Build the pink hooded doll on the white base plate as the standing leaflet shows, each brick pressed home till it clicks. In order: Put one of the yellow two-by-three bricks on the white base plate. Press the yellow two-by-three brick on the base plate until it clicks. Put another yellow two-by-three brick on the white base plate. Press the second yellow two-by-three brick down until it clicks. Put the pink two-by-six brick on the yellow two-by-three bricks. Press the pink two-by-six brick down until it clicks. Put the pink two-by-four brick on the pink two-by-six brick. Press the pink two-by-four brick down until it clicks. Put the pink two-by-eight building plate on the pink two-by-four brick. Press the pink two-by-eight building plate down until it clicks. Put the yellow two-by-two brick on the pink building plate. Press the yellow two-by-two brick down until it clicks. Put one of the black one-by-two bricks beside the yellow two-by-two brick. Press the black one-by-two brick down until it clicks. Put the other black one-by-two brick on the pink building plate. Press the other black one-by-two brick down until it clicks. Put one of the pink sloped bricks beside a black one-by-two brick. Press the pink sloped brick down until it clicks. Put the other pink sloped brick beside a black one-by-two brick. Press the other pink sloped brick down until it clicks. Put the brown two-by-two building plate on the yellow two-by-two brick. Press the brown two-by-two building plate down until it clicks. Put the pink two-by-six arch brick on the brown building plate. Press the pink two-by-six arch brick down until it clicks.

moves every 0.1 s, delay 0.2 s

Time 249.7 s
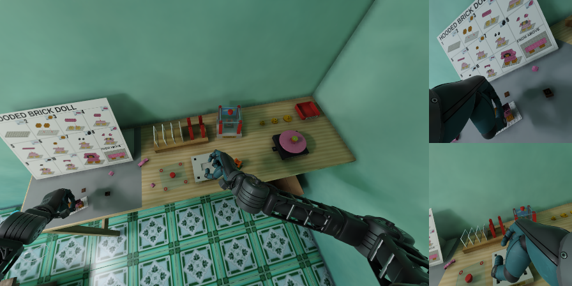C560 R491647313427567515520500598013t518527606i518567608m507543574r490540566e608629254 L359677287499600501548502412000t518463605i519448605m506456567r490460560e371598178 E487560

L499493501t500503501i499494502m500501503r500500505
L501491501500502500500t500505501i499492501m500500507r500501506
L504490501500505500500r500500505
L510492502500511500500m500499504r500500503
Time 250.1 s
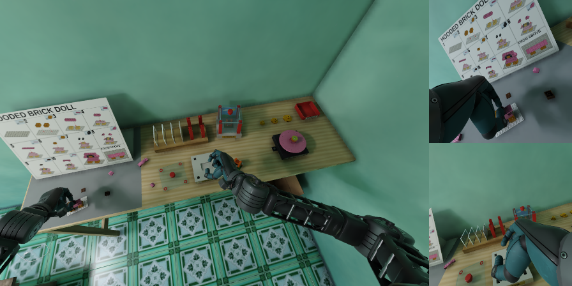C560 R491647313427567515520500598013t518527606i518567608m507543574r490540566e607629254 L359674287499600501547501412000t518465606i518442608m507457570r490460563e370596179 E487560

L515495504500518500500t500506500i499494500m500500502
L519496506500523500500t499507500i499493500
L522496507500526500500
L524497507500527500500
